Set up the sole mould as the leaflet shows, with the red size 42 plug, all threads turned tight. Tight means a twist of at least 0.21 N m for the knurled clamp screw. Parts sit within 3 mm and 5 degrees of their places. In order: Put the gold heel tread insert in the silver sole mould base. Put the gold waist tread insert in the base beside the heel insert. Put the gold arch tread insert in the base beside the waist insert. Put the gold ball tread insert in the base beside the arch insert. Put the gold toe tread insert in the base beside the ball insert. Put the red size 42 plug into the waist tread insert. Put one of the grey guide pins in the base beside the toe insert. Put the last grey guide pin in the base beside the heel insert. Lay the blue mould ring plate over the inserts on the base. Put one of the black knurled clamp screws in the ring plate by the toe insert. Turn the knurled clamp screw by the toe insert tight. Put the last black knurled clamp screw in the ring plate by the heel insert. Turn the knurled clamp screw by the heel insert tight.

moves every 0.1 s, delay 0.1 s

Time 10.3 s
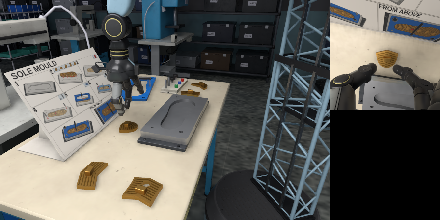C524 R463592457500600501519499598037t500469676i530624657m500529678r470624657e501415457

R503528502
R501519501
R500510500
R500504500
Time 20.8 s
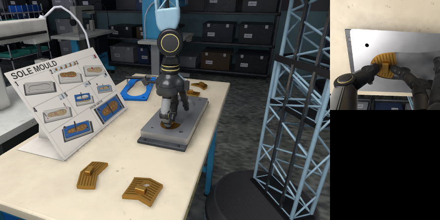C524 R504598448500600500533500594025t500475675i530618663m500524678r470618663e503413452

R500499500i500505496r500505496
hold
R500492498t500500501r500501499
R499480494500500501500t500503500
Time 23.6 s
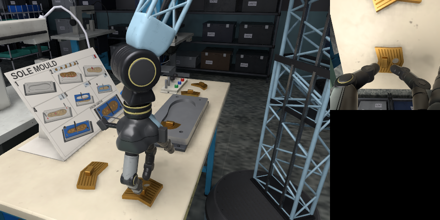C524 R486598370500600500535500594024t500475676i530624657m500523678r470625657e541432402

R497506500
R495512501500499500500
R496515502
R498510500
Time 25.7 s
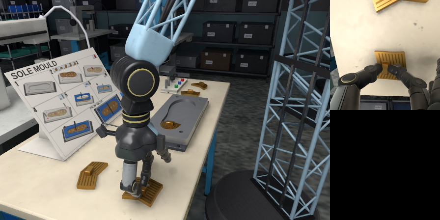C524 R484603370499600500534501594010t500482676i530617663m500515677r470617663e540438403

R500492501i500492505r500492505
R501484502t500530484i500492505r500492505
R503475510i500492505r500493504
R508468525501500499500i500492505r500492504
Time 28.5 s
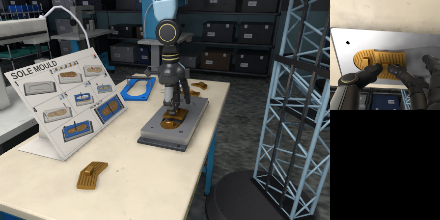C524 R508592461507600498532500595009t500483676i530594676m500515677r470595677e498407469

R499504500
R500503500
R499500500500500501500
R501499500501500504500
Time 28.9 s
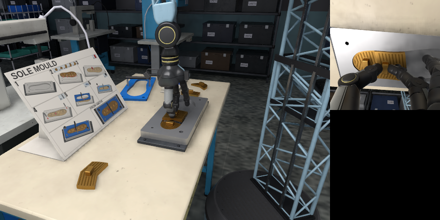C524 R508594461507600497531501595009t500483676i530594676m500515677r470595677e498410471

R502500500502500507500e503501487
R502503500502500506500
R501505499
R500505499501500500500
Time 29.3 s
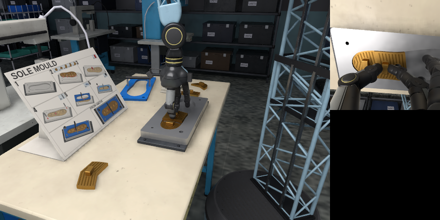C524 R508596460499600499531501595009t500483676i530594676m500515677r470595677e498411467

R500504499
R500502499
hold
hold
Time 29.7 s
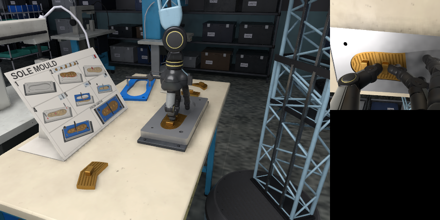C524 R508598460500600499530501595009t500483676i530594676m500515677r470595677e499413466

R500501500t500523489m500467483
R500501500t500508497m500488496
R500501500t500499500m500499500
Rm500500499
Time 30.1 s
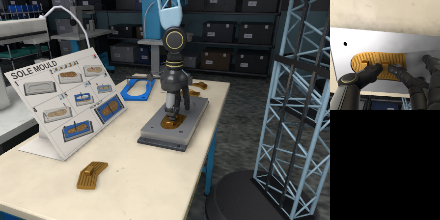C524 R508598460500600499531501595010t500482676i530594676m500516678r470595677e499413466

Rt500499500m500500499
Rt500499500m500500499
Rt500496500i500504498m500502500r500504498
Rt500493500i500512494m500504500r500512493
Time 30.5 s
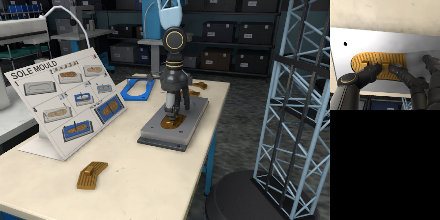C524 R508598460500600499530501595014t500481675i530595676m500519678r470595676e499413466

Rt500492500i500516491m500505500r500517491
Rt500492501i500520488m500505501r500516490
Rt500494501m500504501r500516489
Rt500495501i500510493r500513490
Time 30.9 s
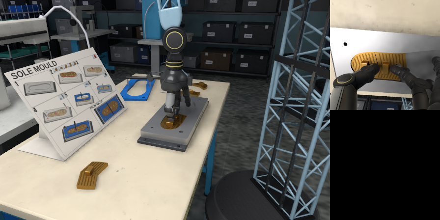C524 R508598460500600499530501595025t500474675i530616664m500522678r470615665e499413466

Ri500508494m500503501
R500500500t500498501m500503501r500504496
R500497501i500504497r500502498
R501487504500500501500t500499501
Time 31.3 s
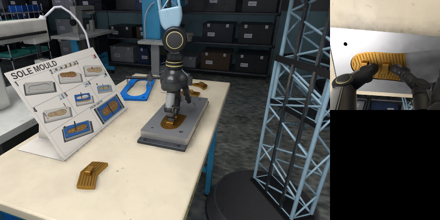C524 R508598460500600499530501595028t500473676i530624658m500524678r470623658e499413466

R503477509499500503500t500501500m500499500
R507474520498499509500t500503500m500498500e495481531
R511478531497499515500e492491548
R513482536496498519500e491503556
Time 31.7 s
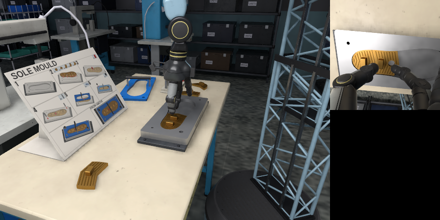C524 R510589465492600498529505595027t500473676i530625657m500524678r470624657e498406471

R512486534497499521500m500499500
R511491530498499522500
R511495528498500523500
R511496530499500523500
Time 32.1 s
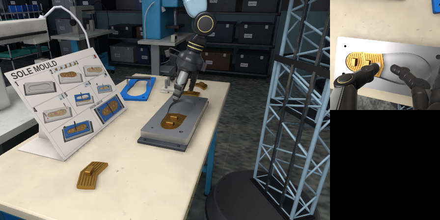C524 R513584479461592493524517596025t500475676i530625657m500523678r470624657e495414492

R512496535501500523500
R513497538503501524500e503560513
R515497541505501523500e506563512
R516498548508502517500e506551512
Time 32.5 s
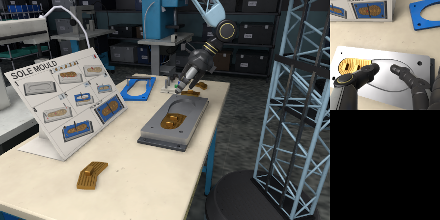C524 R518582494436577496518520596024t500475676i530624657m500523678r470624657e495434499

R516498556510502508500e505530516
R516498561511502493500e500493515
R515499559509502481500e496462514
R510499549505502475500e496446512
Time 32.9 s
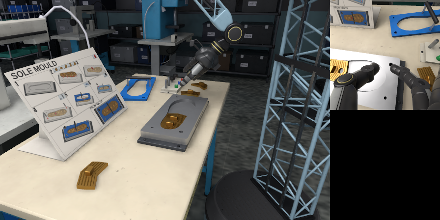C524 R524581517439579507520507598024t500475676i530624657m500523678r470624657e495434505

R508500539502501475500
R506501534500500474500
R506502533499499474500
R506503534497499475500
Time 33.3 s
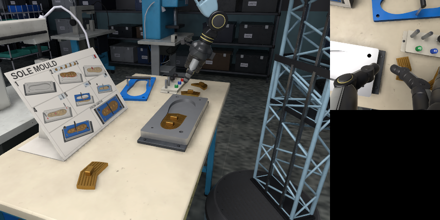C524 R527582531468594508521499598024t500475676i530624657m500523678r470624657e495415513

R507505535495499475500e510466545
R506506535494499477500
R505510531496499483500
R505512524497499489500
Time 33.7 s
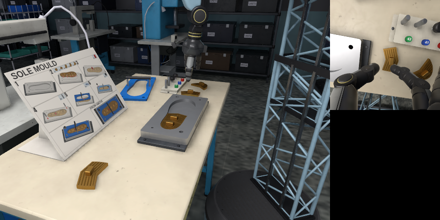C524 R530585545495600501520500598024t500475676i530624657m500523678r470624657e500406532

R503509512
hold
hold
hold
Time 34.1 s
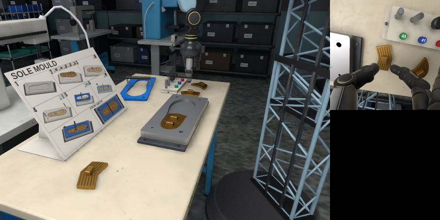C524 R531587548500600500519500598024t500475676i530624657m500523678r470624657e502406538

R500500500
R500503501
R502516500
R504528499
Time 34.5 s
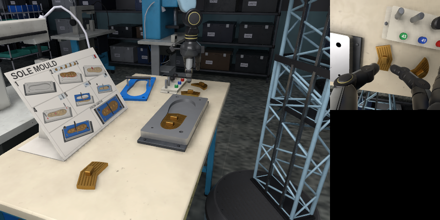C524 R531588548500600500519500598024t500475676i530624657m500523678r470624657e502407538

R504535498
R503531499
R502523499e498525494
R501513500
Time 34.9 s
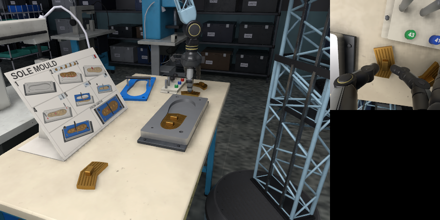C524 R533602547500600500519500598024t500475676i530624657m500523678r470624657e501421538

R500506500
hold
hold
hold
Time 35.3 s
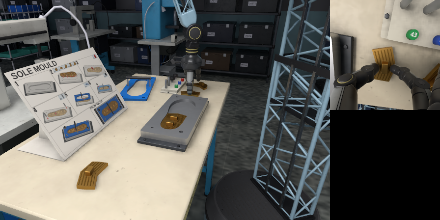C524 R533603548500600500519500598024t500475676i530624657m500522678r470624657e501423537

R500502500
hold
Rm500501500
R500501499
Rm500502501
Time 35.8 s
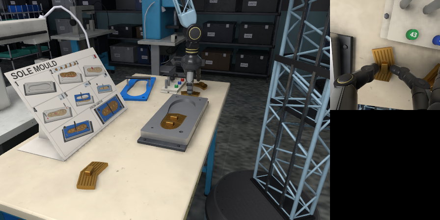C524 R533603548500600500519500598024t500475676i530624657m500522677r470624657e501423537

hold
Rt500504500m500498501
Rt500506500m500496501
Rm500496500
Rt500506500m500495500
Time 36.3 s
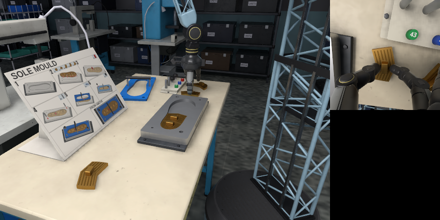C524 R533603548500600500519500598018t500478677i530624657m500520678r470624657e501423537

Rt500501499m500495500
Rt500500499m500495500
Rt500508497m500493497
Rt500520492i500497503m500476489r500494505
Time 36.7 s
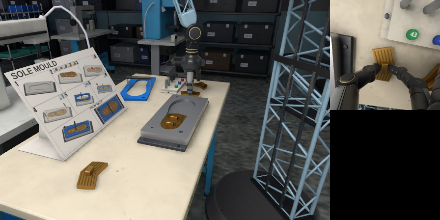C524 R533603548500600500519500598015t500478676i530624657m500517678r470624657e501423537

Rt500530486i500493506m500462478r500493506
Rt500533483i500491508m500458474r500492506
Ri500492506r500492506
R500499501i500491506m500460476r500492506
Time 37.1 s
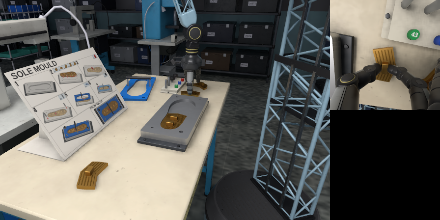C524 R533603547500600499519501598012t500480676i530617663m500515676r470617663e501423538

R500494500i500494504r500492505
R500485499m500461477r500492505
R498475490501501500500i500502499m500462478r500492505
R494468477r500492505
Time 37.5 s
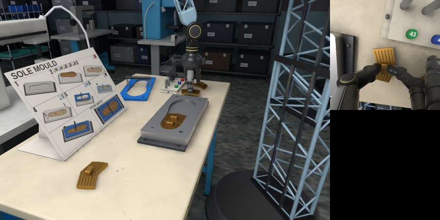C524 R532598546500600500520500598011t500479676i530605673m500514675r470606671e500418537

R491467461500502499500r500492505
R488472450500503498500e491469456
R486480445499503498500e491476449
R486486442499503498500e493484447
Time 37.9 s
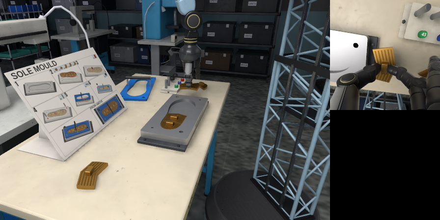C524 R528588528501600500523500597011t500479676i530607671m500514675r470598675e497407520

R485490442499503498500e495486449
R486494441500503498500e497490450
R486497441500503499500e499493452
R485499441499503499500e501496452
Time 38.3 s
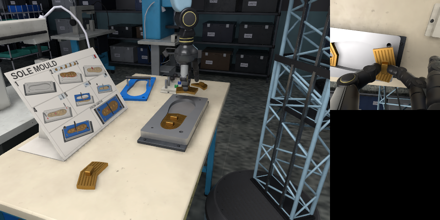C524 R523585508504600500527499596011t500479676i530607671m500514675r470598676e495404504

R485503443499502499500e502500455
R485507445499502499500e503505457
R489511455499502499500t500534482m500463479e503510465
R493514469e502514476
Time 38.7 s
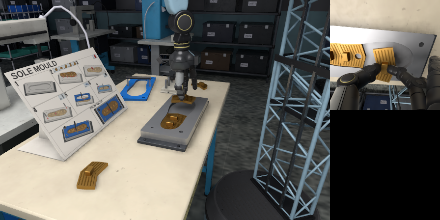C524 R518588485505600499531500595011t500479676i530607671m500514675r470598676e496403485

R497512485500501500500e500513491
Re500508497
R499500500
hold
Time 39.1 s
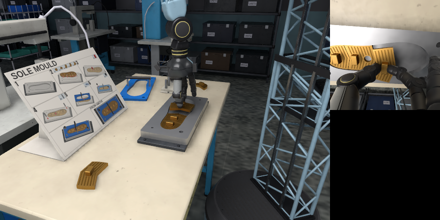C524 R516592479506600499532500595011t500479676i530607671m500514675r470598676e497408478

hold
R499499501497500501500
R497500501495500501500
R497500502493500502500
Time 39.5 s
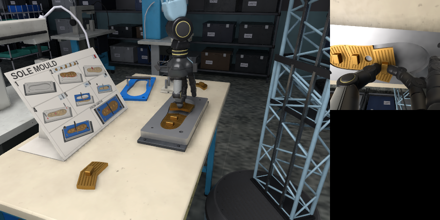C524 R516592479505600495532503595011t500479676i530607671m500514675r470598676e496408483

R497500501493499502500
R499502501
R499503500498500501500m500463480
R500504500
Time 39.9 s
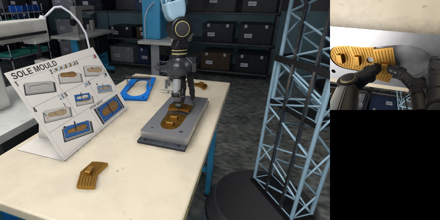C524 R515593479503599489531509595011t500480676i530607671m500514675r470598676e495410493

R500504500
R499502501
R499501501
R500500500501500503500
